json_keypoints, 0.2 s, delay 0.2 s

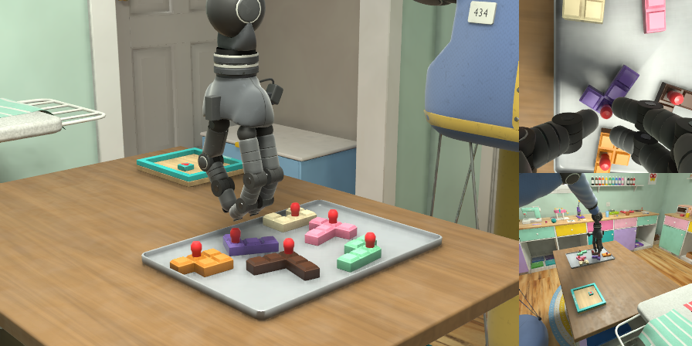R 810 21 78, 1 0 -100, -6 100 0, 11, tips 0 -18 175, 15 15 177, -15 15 177. Camera 1444 831 408, -62 -74 -27, -77 64 -1
{"arm": {"points": [809.2, 21.2, 198.4, 810.8, 5.3, 78.4, 809.0, 36.2, 78.3], "thumb": [0.0, -18.2, 174.7], "index": [15.2, 15.2, 176.8], "middle": [-15.2, 15.2, 176.8]}}

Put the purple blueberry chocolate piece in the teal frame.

{"arm": {"points": [814.8, 20.3, 179.6, 816.7, 1.7, 59.7, 814.6, 38.1, 59.5], "thumb": [0.0, -20.0, 175.4], "index": [15.2, 18.7, 177.8], "middle": [-15.2, 18.7, 177.8]}}
